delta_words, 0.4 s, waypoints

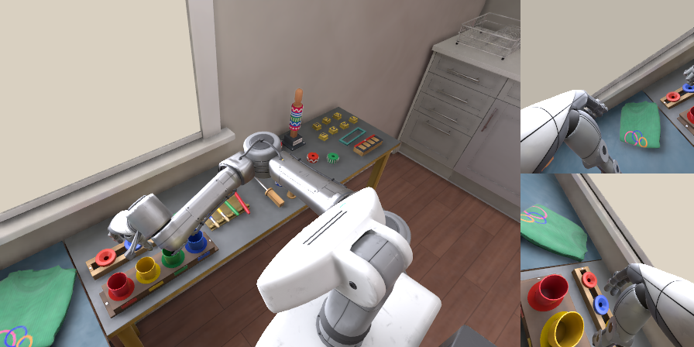R -325 767 515, 5 98 17, -92 -2 39, 74, tips 11 5 134, 26 95 135, 7 96 135, -11 44 71. L -515 557 227, 0 100 0, 71 0 -70, 104, tips 9 10 133, 25 -112 135, 7 -113 135, -11 -113 131. Base. Camera 895, 2 69 73, 100 -3 0

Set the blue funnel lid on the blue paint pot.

R left 33 down 8 away 49 tipnear 6 cw 15 tipleft 3t500500500i500500500m500500500r500500500 L near 1 tipaway 0 B500500500
